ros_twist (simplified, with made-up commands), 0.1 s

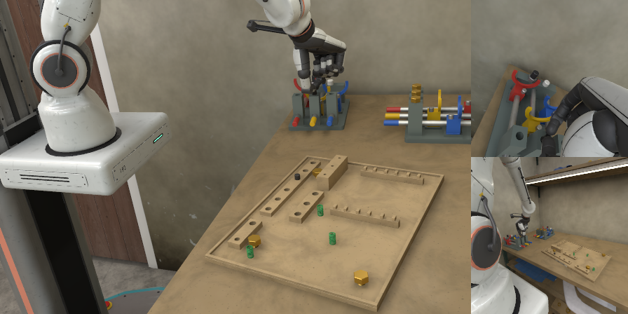R 505 408 102, 0 3 -100, 29 96 3, 0, tips 24 52 154, 26 78 156, 9 64 89, -14 61 80, -31 59 72. Base. Camera 798 -847 541, -36 83 -42, 93 34 -13

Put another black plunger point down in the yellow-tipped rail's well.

twist: {linear: {x: 0.003, y: 0.000, z: -0.018}, angular: {x: 0.00, y: 0.00, z: 0.00}}
gripper: {position: 0.000}
thumb: {thumb_x: 0.000, thumb_y: 0.000, thumb_z: 0.000}
index: {index_x: 0.000, index_y: 0.000, index_z: 0.000}
middle: {middle_x: 0.000, middle_y: 0.000, middle_z: 0.000}
ring: {ring_x: 0.000, ring_y: 0.000, ring_z: 0.000}
little: {little_x: 0.000, little_y: 0.000, little_z: 0.000}
cmd_vel: {linear: {x: 0.000, y: 0.000}, angular: {z: 0.00}}
